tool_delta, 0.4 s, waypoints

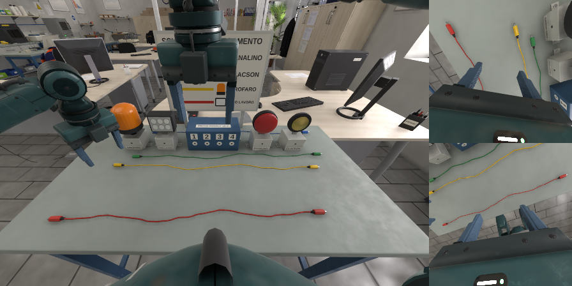R -19 140 251, 3 100 4, 99 -2 -14, 82. L -323 295 305, -12 99 6, 54 2 84, 77. Base. Head 0 40. Camera 452, 0 64 77, 100 0 0

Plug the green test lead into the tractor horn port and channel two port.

R545581542495509531470 L512518512503510491467 B500500500
